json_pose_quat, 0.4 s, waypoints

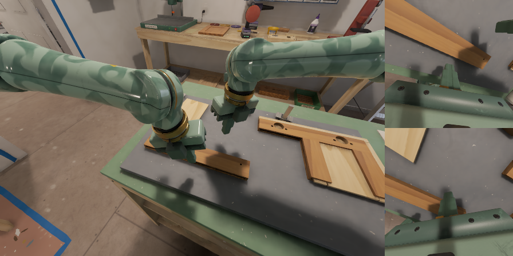R 489 -106 91, 2 4 -100, 34 -94 -3, 0. L 387 2 91, 5 -28 -96, -10 -96 27, 0. Base. Head 0 47. Camera 188 0 417, 69 0 -73, 0 -100 0
{"right": {"position": [0.489, -0.106, 0.091], "rotation": [0.019, -0.985, -0.171, -0.014], "gripper": 0.000}, "left": {"position": [0.387, 0.002, 0.091], "rotation": [0.140, 0.989, -0.046, 0.030], "gripper": 0.000}, "base": [0.000, 0.000, 0.000], "head": [0.000, 0.813]}

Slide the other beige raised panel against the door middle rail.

{"right": {"position": [0.581, -0.069, 0.091], "rotation": [0.038, -0.898, -0.435, -0.051]}, "left": {"position": [0.495, 0.031, 0.091], "rotation": [0.146, 0.978, -0.123, 0.086]}}
